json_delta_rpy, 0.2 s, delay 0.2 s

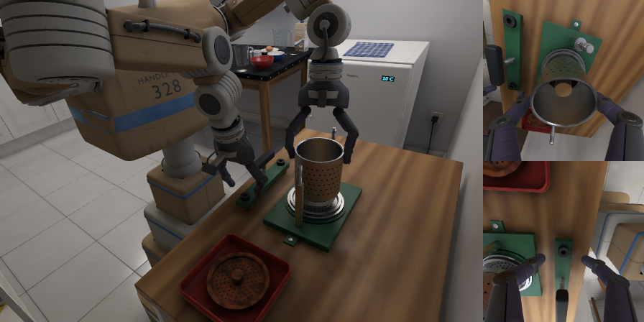R 323 -86 66, 0 17 -98, -100 1 0, 57, tips 0 -37 146, 0 37 147. L 459 -3 147, 6 -20 -98, 95 30 0, 89, tips 0 54 146, 0 -51 147. Base. Camera 640 -469 459, -53 65 -54, 80 59 -9

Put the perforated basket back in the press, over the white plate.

{"right": {"grip": 0.46}, "left": {"position": {"x": -0.4, "y": -0.9, "z": -5.0}, "grip": 0.59}}
